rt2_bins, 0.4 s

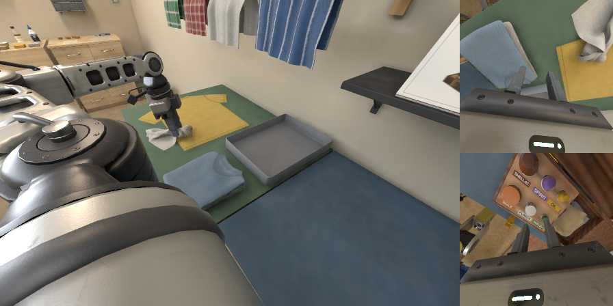R 314 -309 225, 7 -3 -100, 76 -65 7, 30. L 232 592 156, 14 -12 -98, 56 83 -2, 42. Base. Head 55 42. Camera 88 68 504, 43 61 -67, 82 -57 0

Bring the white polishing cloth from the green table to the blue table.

0 128 154 129 132 136 72 186 119 157 120 133 132 166 158 128 128 128 128 128
